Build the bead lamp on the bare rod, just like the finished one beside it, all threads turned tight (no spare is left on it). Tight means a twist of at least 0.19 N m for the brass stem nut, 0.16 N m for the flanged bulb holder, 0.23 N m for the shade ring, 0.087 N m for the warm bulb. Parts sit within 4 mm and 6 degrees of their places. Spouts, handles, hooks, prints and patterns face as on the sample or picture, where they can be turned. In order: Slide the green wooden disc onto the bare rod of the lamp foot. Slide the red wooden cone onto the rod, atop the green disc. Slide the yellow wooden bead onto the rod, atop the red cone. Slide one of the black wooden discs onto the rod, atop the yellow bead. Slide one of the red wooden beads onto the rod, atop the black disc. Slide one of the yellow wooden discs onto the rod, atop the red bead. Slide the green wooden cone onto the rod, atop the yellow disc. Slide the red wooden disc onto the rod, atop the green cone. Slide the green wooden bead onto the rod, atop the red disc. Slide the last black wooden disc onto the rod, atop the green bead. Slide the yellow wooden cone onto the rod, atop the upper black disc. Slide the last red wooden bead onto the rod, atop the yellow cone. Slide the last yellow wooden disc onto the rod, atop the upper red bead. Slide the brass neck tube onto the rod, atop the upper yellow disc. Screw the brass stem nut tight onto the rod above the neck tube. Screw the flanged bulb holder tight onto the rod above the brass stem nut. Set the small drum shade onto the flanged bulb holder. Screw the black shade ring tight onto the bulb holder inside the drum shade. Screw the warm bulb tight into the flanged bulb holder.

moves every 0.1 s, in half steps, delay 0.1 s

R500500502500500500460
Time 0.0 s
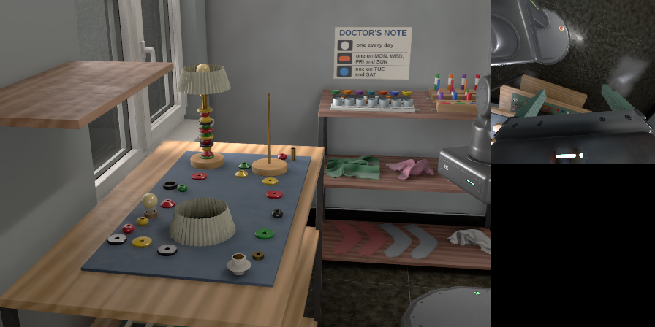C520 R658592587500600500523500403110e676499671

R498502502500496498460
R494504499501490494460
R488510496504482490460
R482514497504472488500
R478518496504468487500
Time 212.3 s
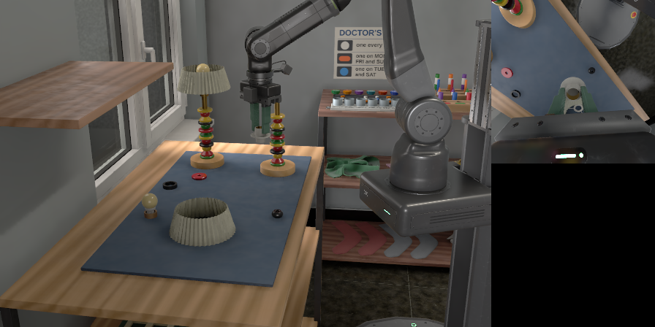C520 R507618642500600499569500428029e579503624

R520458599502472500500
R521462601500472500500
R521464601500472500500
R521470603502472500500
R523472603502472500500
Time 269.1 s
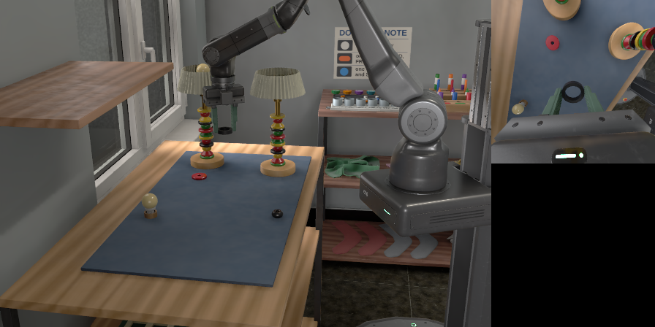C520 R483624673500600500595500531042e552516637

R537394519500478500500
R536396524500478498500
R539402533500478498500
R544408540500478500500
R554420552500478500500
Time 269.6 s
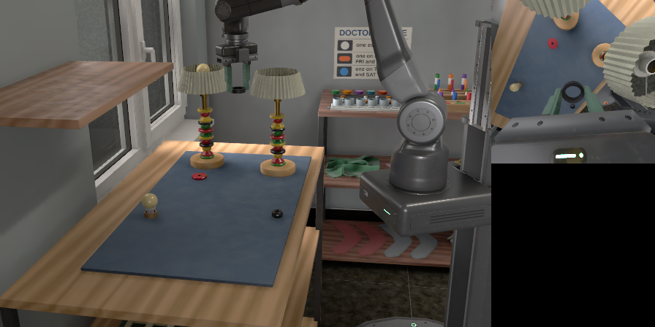C520 R493597681500600500586500550042e568508636

R563436559500480500500
R572462567500484500500
R580486568500486500500
R579504562500488498500
R569514550502492498500
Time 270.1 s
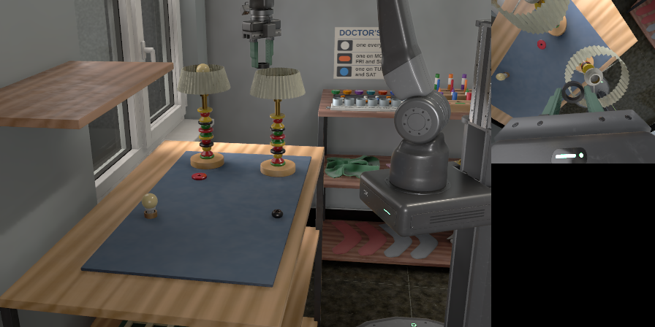C520 R513588699500600499577501563042e579505639

R549514535
R529510519500498500500
R515504507
hold
R500500498
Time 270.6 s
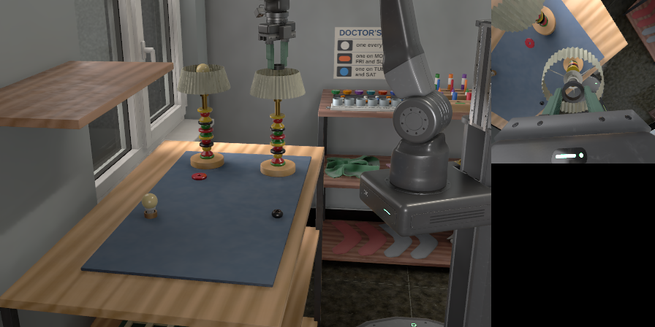C520 R521591705500600500576500565042e581504641

R500500498
hold
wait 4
R501500496
hold
hold
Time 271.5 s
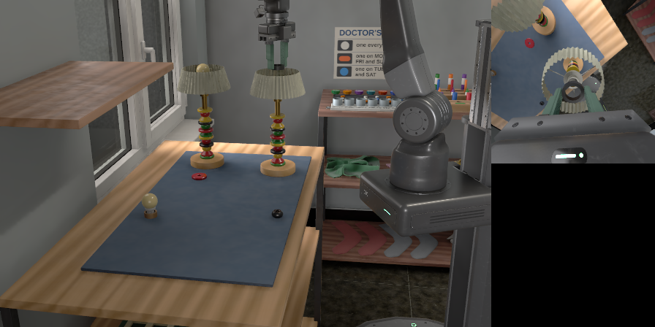C520 R520591705500600499576500565042e581504641

hold
R503506496505500505500
R503518496512500510500
R503532494520500516500
R503538494523500520500
R503534494521500518500
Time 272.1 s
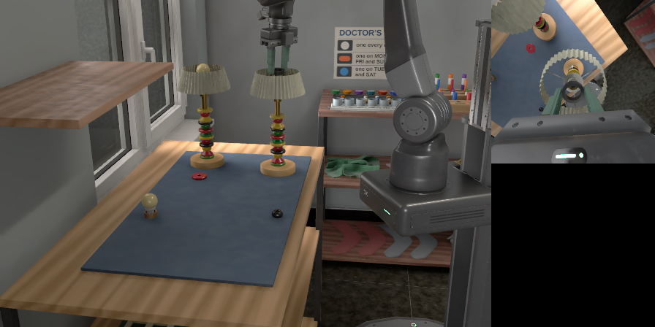C520 R521597704491599510576500565042e586502636

R505524497516500513500
R503516496
R500512498502500502500
R498508502
R495504505
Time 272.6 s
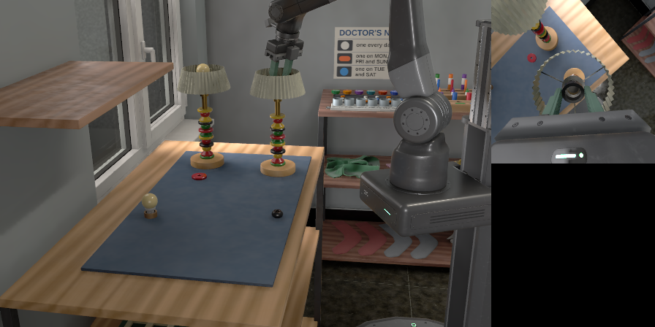C520 R521603704483597519576500565042e588502635

R497502504490500490500
R500502500479500482500
R500504498475500480500
R500504498475500480500
R500506498484500487500
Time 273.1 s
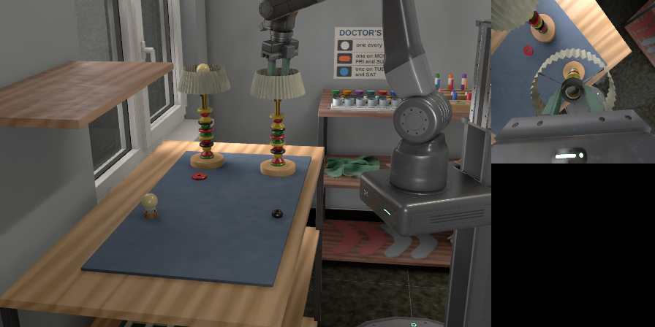C520 R520604704496600504576500565042e579505642

R502510498495500495500
R503510496
R501506496
R500506498
hold
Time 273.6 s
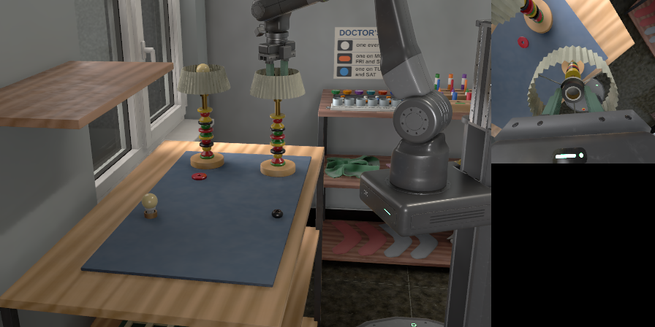C520 R520605705500600500576500565042e577506644

hold
R500504498500546500500
R502504498500592500500
R502504498500608500500
R503504496500608500500
R503504496500608500500
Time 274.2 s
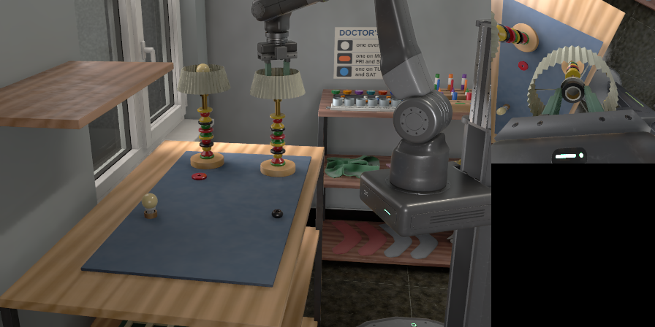C520 R521605705500600500600500506042e577506644

R503504496500610500500
R503504496500610500500
R503504496500610500500
R503504496500610500500
R503504496500610500500
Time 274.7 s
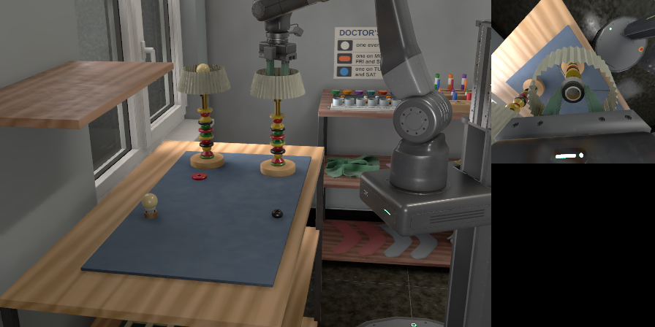C520 R521605704500600500547500412042e577506643

R501504496500610500500
R501504496500610500500
R501504496500610500500
R501504496500610500500
R501504496500608500500
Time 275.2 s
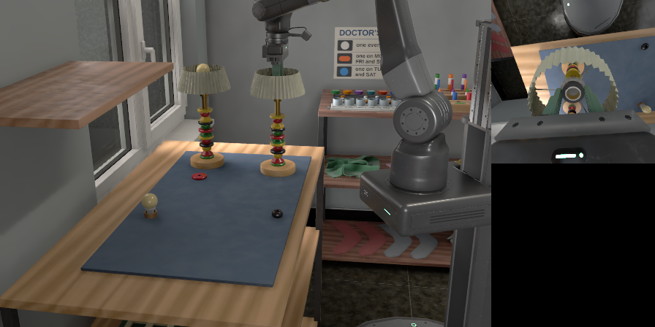C520 R521605704500600500448500414042e577506643

R501504496500608500500
R501504496500610500500
R501504496500610500500
R501504496498610500500
R501504496498610500500
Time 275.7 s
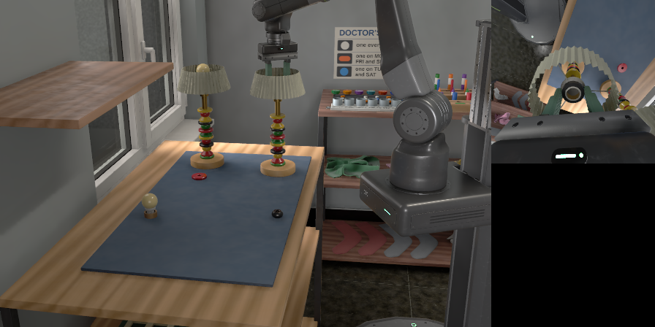C520 R521606704500600500400500501042e577506643

R501504496500610500500
R500504498500610500500
R500504498498608500500
R500504498498608500500
R500504498500610500500
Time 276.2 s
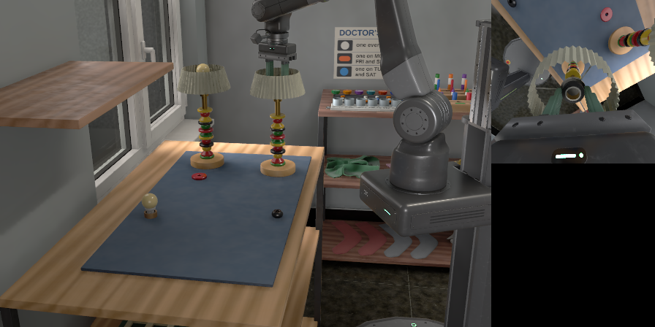C520 R520606704500600500440500580042e577506643

R500504498500610500500
R500504498500610500500
R500504498500602500500
R500504498500564500500
hold
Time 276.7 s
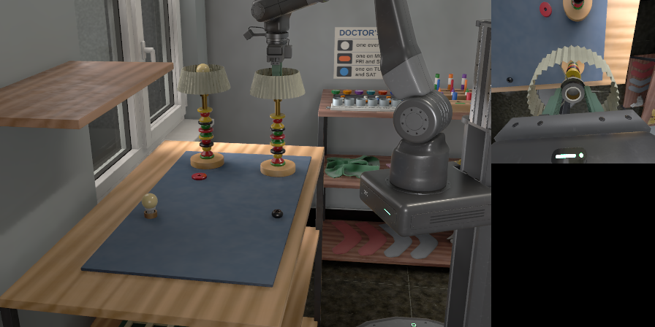C520 R520606704500600500535500594042e577506644

hold
hold
R501500496
R501498496500502502512
hold
R500498498500500500500
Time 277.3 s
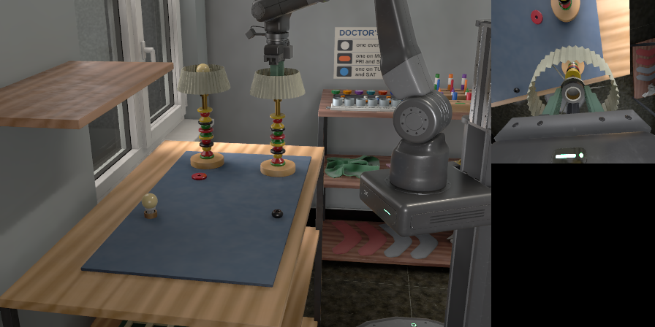C520 R520606704500600500537500593046e577506643

hold
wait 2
R502498498
R503492496
R503488496500492500500
R503490496500454500500
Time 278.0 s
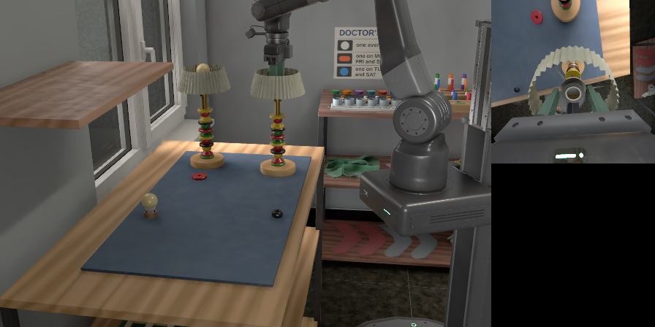C520 R520605704500600500536500593054e578506643

R502496498500414500500
R502500498500396500500
R502500498500392500500
R500498498500392500500
R500498498500392500500
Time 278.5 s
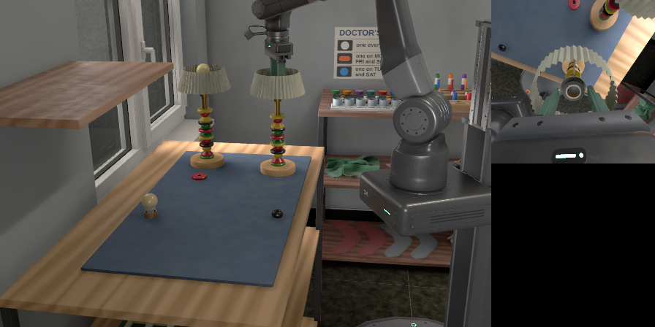C520 R521604704500600500453500588054e578506643

R502500498500392500500
R502500498500392500500
R500498498500392500500
R500498498500392500500
R503498496500392500500
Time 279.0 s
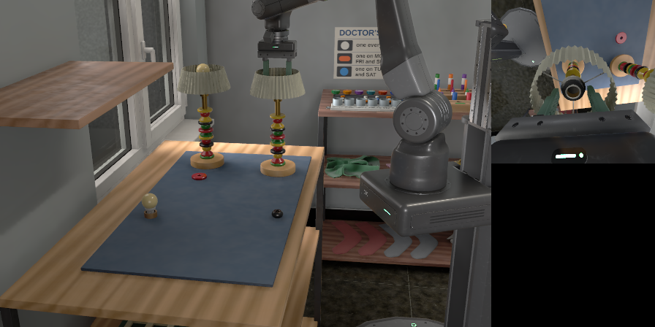C520 R520604704500600500400500505054e578506643

R503498496500392500500
R502498498500392500500
R500500498500392500500
R500500498500392500500
R500500498500392500500
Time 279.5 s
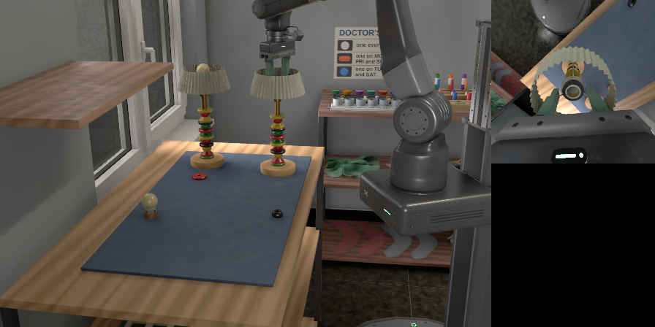C520 R520604704500600500454500411054e578506643

R502498498500392500500
R502498498500392500500
R502498498500392500500
R500498498500392500500
R500498498500392500500
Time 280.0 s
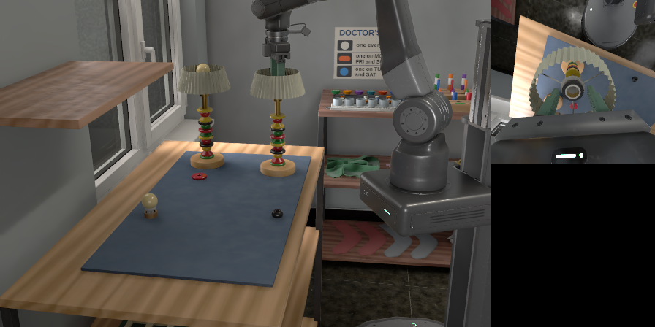C520 R521604704500600499552499415054e577506643

R500500498500392500500
R502500498500392502500
R502502498500392502500
R502502498502392500500
R500502498502392500500
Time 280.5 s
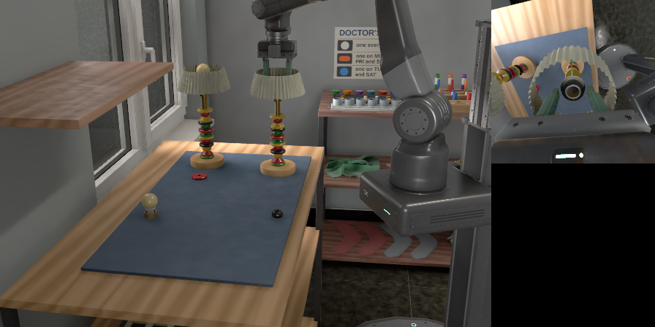C520 R521604704500600500600500491054e577506643

R500500498500392500500
R502502498500400500500
R502500498500438500500
R503498496500478500500
hold
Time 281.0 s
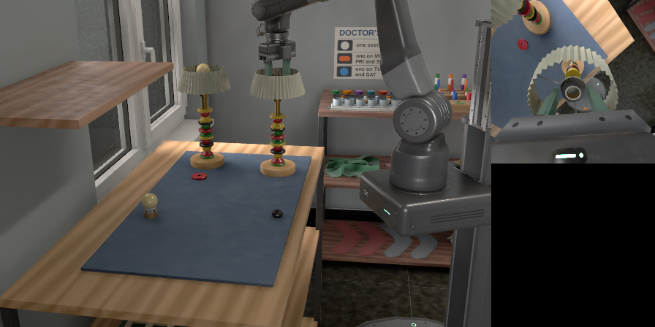C520 R521605704500600500576500565054e577506643

R500500498500500500482
hold
hold
hold
hold
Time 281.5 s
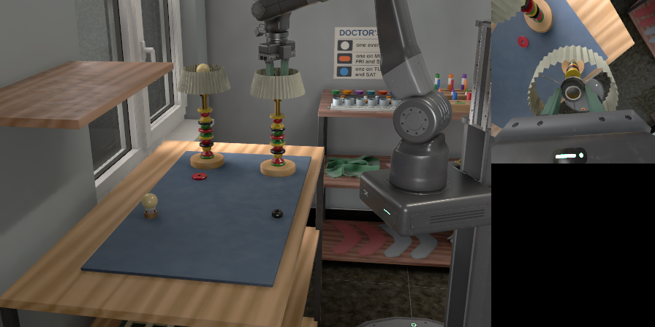C520 R521605704500600500576500565043e577506643

hold
R503498496500502502492
hold
R500498498500500500500
R500498498
hold
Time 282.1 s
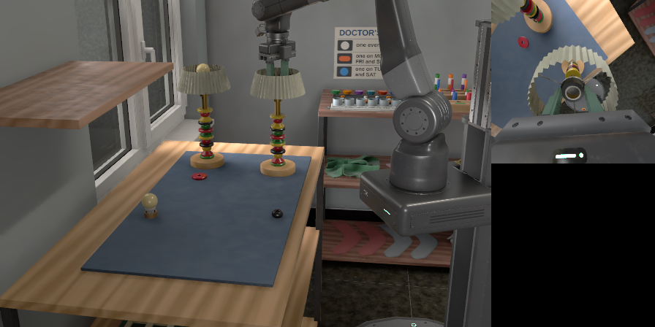C520 R521605704500600500576500565043e577506643

R503498496500508500500
R501500496500546500500
R500500498500586500500
R502500498500604500500
R503502496500608500500
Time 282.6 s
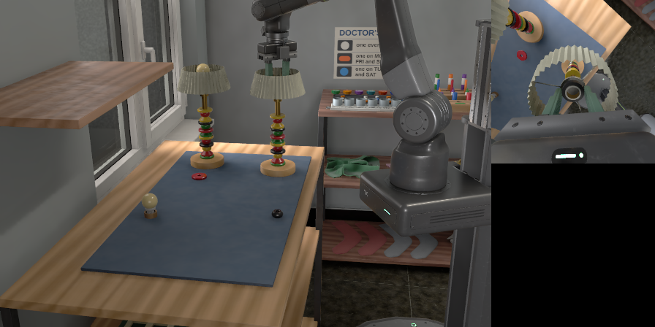C520 R521605704500600500599500516043e577506643

R501500496500608500500
R500500498500608500500
R500502498500608500500
R501500496500608500500
R501500496500608500500
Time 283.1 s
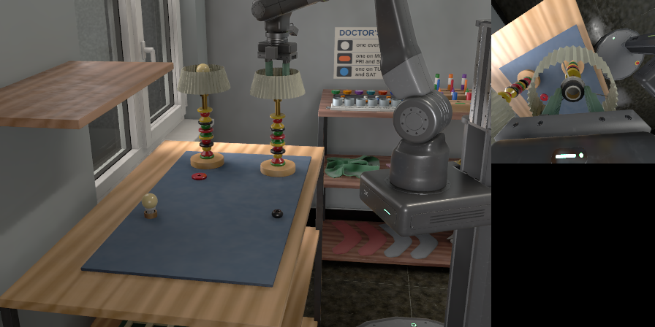C520 R521605704500600500572500430043e577506643

R502500498500608500500
R502500498500608500500
R500500498500608500500
R501500496500608500500
R501500496500608500500
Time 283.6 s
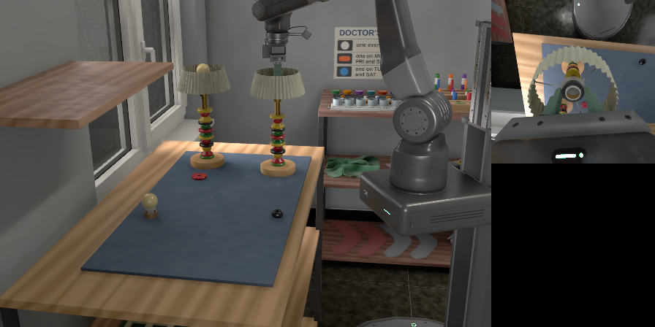C520 R521605704500600500467500406043e577506643

R500500498500608500500
R502500498500608500500
R502500498500608500500
R500500498500608500500
R500500498498608500500
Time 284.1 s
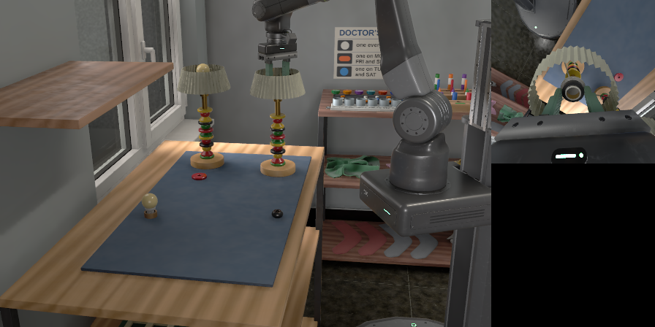C520 R521605704500600500405500470043e577506643

R501500496500608500500
R503500496500610500500
R502500498498610500500
R500500498498608500500
R501500496500608500500
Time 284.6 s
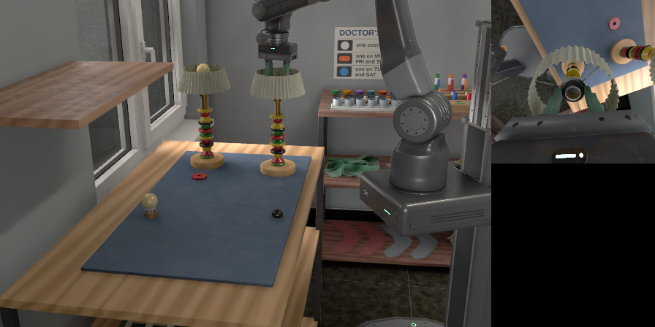C520 R521605704500600500433500574043e577506643

R503500496500608500500
R502500498498608500500
R500500498498608500500
R501500496500600500500
R503500496500562500500
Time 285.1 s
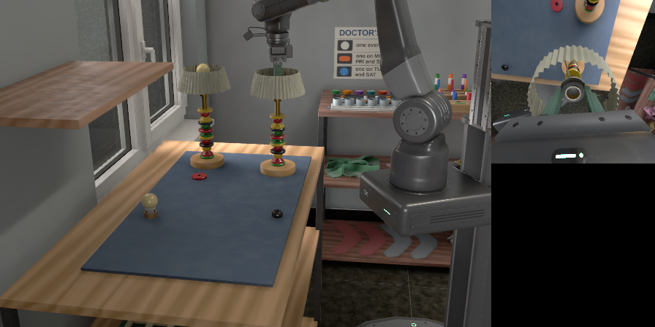C520 R521606704500600500527500596043e577506643

R503500496500522500500
hold
hold
R500500498498498500512
hold
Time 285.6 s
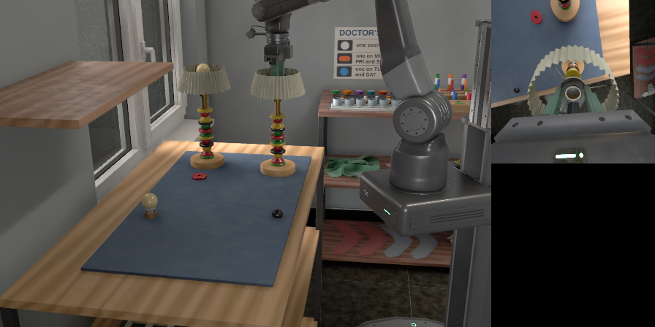C520 R521606704500600500537500593043e577506643

hold
hold
R502498498500500500500
R502494498
R502490498500492500500
